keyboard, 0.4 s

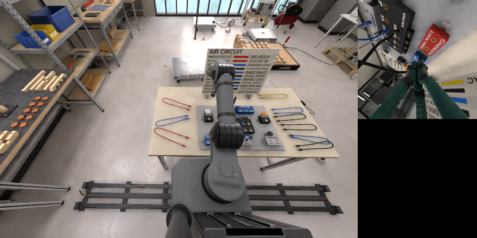R 404 712 624, 60 77 -21, -73 64 24, 6. Base. Head 0 57. Camera 841, 0 84 54, 100 0 0

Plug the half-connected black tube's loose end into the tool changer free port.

> x6
